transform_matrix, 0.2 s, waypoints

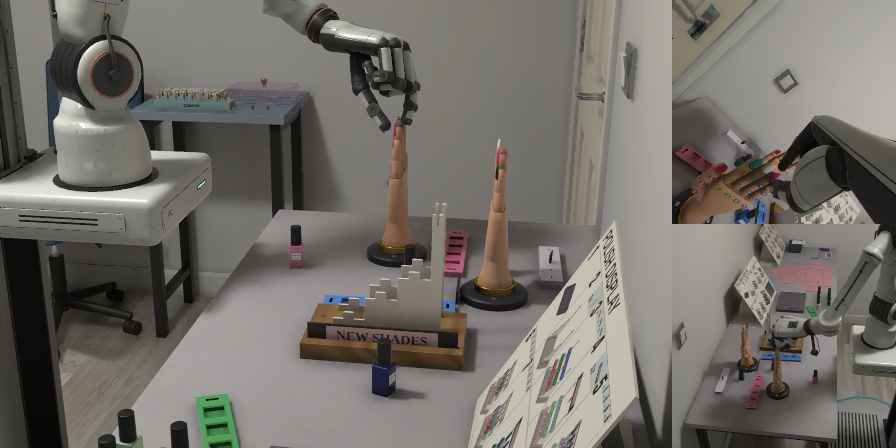R 514 199 264, 29 -34 -90, 94 -6 32, 6, tips 21 47 177, 22 86 178, 9 62 98, -14 58 88, -31 56 79. Base. Camera 693 -1384 627, -17 93 -33, 98 17 -1
matrix: 0.160 0.944 0.288 0.514 0.939 -0.056 -0.340 0.199 -0.304 0.325 -0.895 0.264; gripper: 0.006; thumb: 0.021 0.047 0.177; index: 0.022 0.086 0.178; middle: 0.009 0.062 0.098; ring: -0.014 0.058 0.088; little: -0.031 0.056 0.079
base: 0.000 0.000 0.000

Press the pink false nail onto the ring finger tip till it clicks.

matrix: 0.152 0.945 0.290 0.514 0.943 -0.050 -0.330 0.198 -0.298 0.323 -0.898 0.267; gripper: 0.004; index: 0.022 0.085 0.178; middle: 0.008 0.062 0.105; ring: -0.014 0.058 0.090; little: -0.030 0.054 0.082
